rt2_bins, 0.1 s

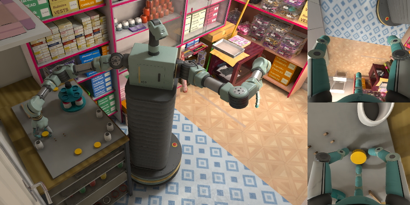R 409 -617 27, 0 0 -100, -18 -98 0, 54, tips 0 -35 146, 30 18 146, -30 18 146. L 49 607 245, 0 0 -100, 0 -100 0, 142, tips 0 82 147, 71 -41 147, -71 -41 147. Base. Camera 1243 195 1270, -70 -11 -70, -17 98 3

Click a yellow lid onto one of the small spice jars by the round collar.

0 128 128 128 128 128 128 193 128 130 128 125 126 128 131 126 128 128 128 128 128 128 128 0 128 128 128 128 128 128 128 128 128 128 128 128
